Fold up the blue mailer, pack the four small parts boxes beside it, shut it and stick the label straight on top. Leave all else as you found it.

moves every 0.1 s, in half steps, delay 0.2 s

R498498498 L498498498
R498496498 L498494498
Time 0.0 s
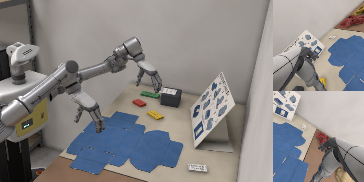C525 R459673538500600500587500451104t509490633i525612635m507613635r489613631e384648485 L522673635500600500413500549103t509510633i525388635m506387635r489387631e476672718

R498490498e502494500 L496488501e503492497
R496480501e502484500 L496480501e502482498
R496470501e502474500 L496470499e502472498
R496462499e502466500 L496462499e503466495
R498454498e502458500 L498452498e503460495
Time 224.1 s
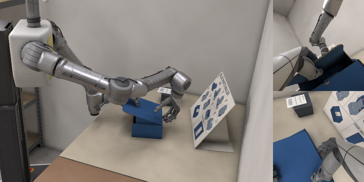C525 R541704620429570492561567543075t511504634i525594635m506598635r488598631e487646566 L508699629583556495444583504009t517458633i524432634m506432634r489433631e430698717

Ri501498500 Li500501500m500499500
Ri501499500 Li500503500m500501500
R495498502500500500500i501500500 L496498500t499504501i501498501m500500501r500499500
R495498502503502495500i500501501 L484494501i501500501m500501501e501500503
R494500499505502489500i500502501 L470488503t500499500i501498501m500498501r500501500e496502503
R495500497505504485500i500503500 L462484501500498500500t499504501i500502501m500501501r500499500e490506502
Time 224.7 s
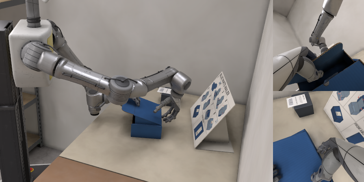C525 R541704620430572494563565543076t511504634i525594636m506598635r488598631e486646564 L506698629582556495444583504016t516463634i525431635m506431635r489432631e430698718

R494500499505504485500i500503499 L462486501t499504500e487508498
R494502499507504486500 L462486501500498504500t499504500r500499500e487510498
R496502500507504486500 L462486504500500509500e487510498
R496502500505504485500 L463486502500500513500e488508497
R493500501507504486500 L465486503500500513500
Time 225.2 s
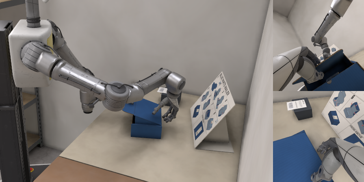C525 R541705620440580499571554544077t511504634i525597635m506598635r488598631e483650554 L498695629581559496441581503018t516466634i525432636m506432636r489431631e427701718

R494500499504502491500 L477492502500500509500
hold
hold
hold
R491498500502502496500 L488508501501500503500
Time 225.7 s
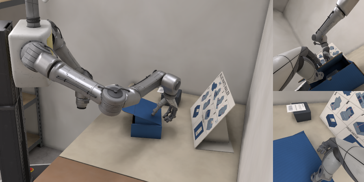C525 R540706620445584502576548544077t511504634i525598635m506598635r488598631e480651550 L493694630576564496436577503018t516467634i525432636m506432636r489431631e425702717

R483500498503504493500 L479520501
R482502496504506487500 L477536502500502504500
R486502498507506481500 L481550502500500504500i500501499e481508511
R488504501509504482500 L486556502m500501499e482508509
R491504500508504484500 L490554502e483508507
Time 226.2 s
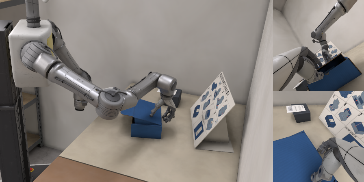C525 R538707619455589508582538543077t511504634i525598635m506598635r488598631e476654543 L489703630574567496433575504018t516466634i525432636m506431636r489431631e421704718

R493502501506504487500 L495548502m501502499e488506507
R495500502503504490500 L499540502
R495500502503502495500 L506534501
R496500503502500496500 L511534501
L513530500m500504499
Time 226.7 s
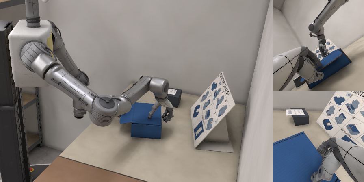C525 R537708619463592512586529542077t511504634i525598635m506598635r488598631e472657538 L489713630575566496434575504019t516466634i525432635m507430635r489431631e418705719

R500500500 L513526500
L513520500i500501500m499505499
L511514501
L508510502i500503500m500499501
Lm500498501
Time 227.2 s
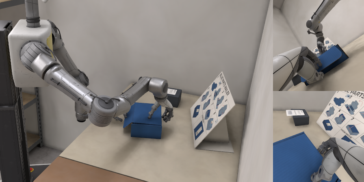C525 R537708619464592512586528542078t511504634i525598635m506598635r488598631e472658538 L491718630575566496434575504018t516466634i525430636m506434634r489431631e418705718

Li500504500
hold
Lt500499500i500505499m500502500r500501500
L504504500501500498500t501496500i500507499m500505500r500504500
L503502499500500496500i500508499m500505500r500504500
R497500501 L500498500501500494500t501496500m500505500r500505500
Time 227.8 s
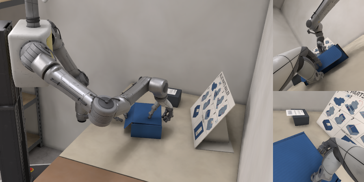C525 R537708619464592512586528542078t511504634i525598635m506598635r488598631e472658538 L492718630576565495435576504016t516465634i525432636m506435635r489433631e418705719

L496494500502500492500t501497500i500506500m500505500r500505500
L495492502500500491500t501497501i499506500m500505500r500505500
L493490501500500491500t500497501i499506500m500505500r500505500e507496503
Rt500501501 L495492502499500493500t501496500i500507499m500505500r500505500
L495492502500500496500t501494500r500504500
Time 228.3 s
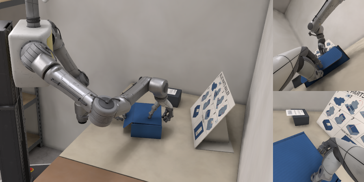C525 R537708619463592512586528542078t511504634i525598635m506598635r488598631e472658538 L491717630580560495440580504003t517460635i525440636m507441636r489440631e418705719

Lt501489496i499506497m500503498
Lt503476490i497512495m499507496
Lt505464480i495520490m499512494
Lt505462478i495523489m499512494
Lt505464479i494524488r500504500
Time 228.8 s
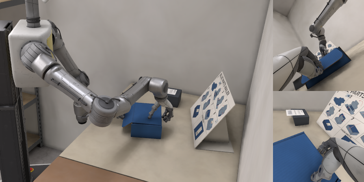C525 R537708619463592512586528542077t511504635i525598635m506598635r488598631e472658538 L490716630581558495442582504000t518452633i525444635m506447634r489444631e419705719

Rt500500499 Lt505465479
Rt500502499i499496500m500498500r500498500 Lt504467481m500504498
Rt500505500i499494500r500494500 Lt502478488i495517492m500498501r500498500
Rt500507500i500492500m500496500r500494500 Lt499498498i498503497m501489503r500491500
Rt500508500m500496500r500493500 Lt497513502i500493499m501487503r500489500
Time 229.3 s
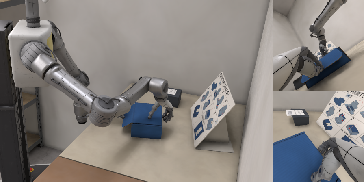C525 R537708619464592512586528542076t511504634i525597635m506597635r488596631e472658538 L490716630581558495442581504000t519449632i525442636m505454631r489448631e418705719

Rt500507500 Lt497515502r500491500
Rt500505500 Li500495500m501488504r500494500
Rt500503500i500494500 Lm500491502
Rt500502500i500495500m500501500 Lm500491502
Rt500501500 Lm500493502
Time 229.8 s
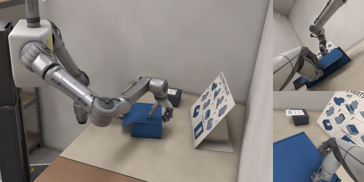C525 R537708619463592512586529542073t511506634i525596635m506593635r488589631e472657538 L490716630581558495442582504009t516463634i525435635m507440634r489436631e419705719

R497498501499500502500 L500502500m500495502
R499498502497498505500 L502504501
R503496504497496512500t500500501i500496500 L506500501
R505492504494494517500i500500501m500502500r500507500 L508492502
R505490503491494522500t500498500i500502501m500504500r500509500 L508478502m500499501
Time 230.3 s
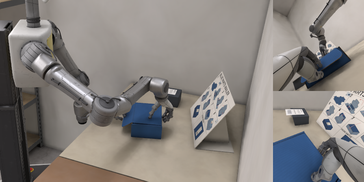C525 R538708619461591511585531542072t511506634i525596635m506594635r488589631e474656540 L491716630581558495442582504014t516464634i525435635m506433635r489435631e419705719

R507490503491492524500i500503501r500508500 L508462502
R509490504491492524500 L508448502t500499500m500501500e520488501
R507490503489492523500 L513442502m500502499e524486501
R506492505489492523500 L518438500t501497500m500503499e528486498
R506494505489492523500i500496500 L524440501499500497500t501496499e529484496
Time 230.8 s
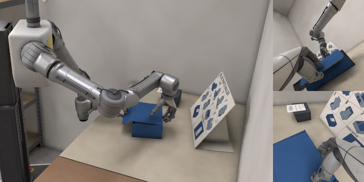C525 R539705619442582502574551544079t511504634i524601635m506597635r488598631e482650552 L493708630581558495442581504016t516467635i525435635m506433636r489435631e422703719

R505496504490494520500i501495500 L529450500t501495499
R503496504492494516500i501495500 L531462500t501495499
R499496502496496509500i501495501 L528484498499500497500
Ri501494501 L525504499t501496499
L527516500499500497500
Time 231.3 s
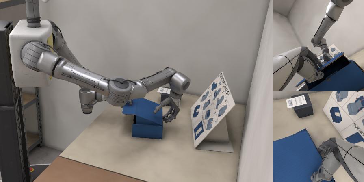C525 R541704620429570492561567543079t511504634i524601635m506598635r488598631e487646566 L501696629582557495443582503013t516464634i525435635m506434635r489435631e428700718

Ri501493501 L531518500
Ri501492501 L521512501t500498500i500501500
R495498502
Ri501491500 Lt500499501
Ri501490500 L504504502m501497503
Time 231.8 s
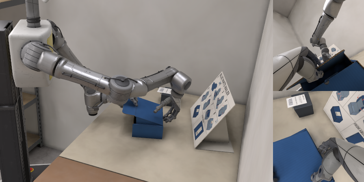C525 R541704619429570492561567543079t511504634i525601635m506598635r488598631e487645566 L506698629583556495445583503009t516462634i525435635m506438633r489435631e429699717

Ri501489500 L501502503t500502500i500498500m501494503r500498500
Ri501488501 L486500502501500503500t500503500i500497500m501492504r500497500e500498504
R491500500502500496500 L470496503502500505500t499504500m500491504r500497500e495502506
R489500499504502491500i501489501 L455490505501500507500m500491503e486508506
R487500498507504486500 L447488503500500509500t500502500e480512504
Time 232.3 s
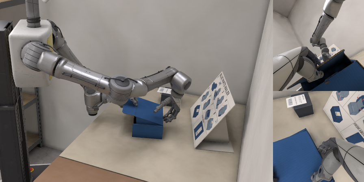C525 R541704620429570493562566543076t511504634i525595635m506598635r488598631e486646565 L503698629582557495443582504017t516466635i525432636m507431637r489432631e429699718

R487500498508506479500i500498500 L445492503499500511500m500502499e479514503
R486504498509506476500i500501500e478514440 L450498503500500509500m500504498
R486504498511506477500i500502500 L461512503501500507500
R487506498511508477500i500503500 L471528504500500504500
R487508498510508474500i500504500 L480546504500500504500
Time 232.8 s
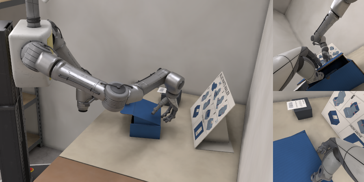C525 R539705619443582501574551544074t511504634i525591636m506598635r488598631e481649550 L491698630577563495437578504019t516467635i525432636m507431636r489431631e423703718

R487506500510508474500i499505500 L488554503500500504500
R489504499510506478500 L495554502m499502500e489506504
R491504500508504484500 L500548500e496502503
R493504501504504491500i500501500 L506542501t500499500m500502499e499500502
R495502502503502495500 L510538503499500497500m500501499
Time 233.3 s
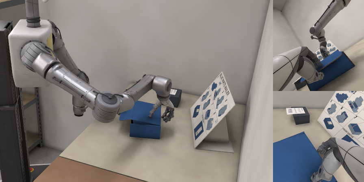C525 R537708619462592511585530543077t511504634i525597636m506598635r488598631e473655538 L488711630576565495435576504019t516468635i525432635m506432636r489431631e418705719

L511530501500500496500
L511524501500500496500
L511518501500500496500
L509514500m500499501
Li500504499
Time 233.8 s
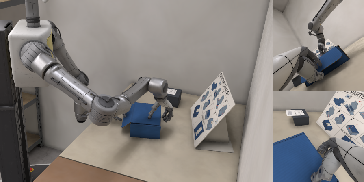C525 R537708619464592513586528542077t511504634i525597636m506598635r488598631e472656537 L491718630578562495438579504019t516467635i525429636m506432635r489431631e418705719

Li500505499
Li500506499
hold
L506506501502500501500t500497500i500505499m500503500r500501500
R495500497500502500500 L505502503502502501500t501494500i500507500m500506500r500505500
R491500496500504500500 L503498504501504498500
